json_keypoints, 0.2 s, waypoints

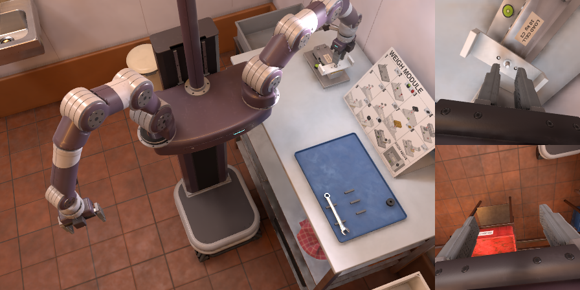R 237 -498 244, 0 0 -100, 0 100 0, 94. L -122 649 136, 0 -1 -100, -34 94 -1, 25. Base. Camera 824 -224 1496, -48 15 -87, 37 93 -4
{"right": {"points": [237.2, -498.0, 363.9, 237.2, -555.0, 243.9, 237.1, -441.0, 243.9]}, "left": {"points": [-122.7, 650.2, 255.8, -130.1, 670.2, 135.5, -114.5, 627.6, 136.0]}, "base": [0.0, 0.0, 0.000]}

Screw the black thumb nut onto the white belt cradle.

{"right": {"points": [235.0, -497.9, 364.4, 235.2, -554.9, 244.3, 235.1, -440.9, 244.4]}, "left": {"points": [-124.7, 650.4, 255.3, -131.9, 670.3, 135.0, -116.3, 627.8, 135.6]}, "base": [5.6, 0.0, 0.000]}
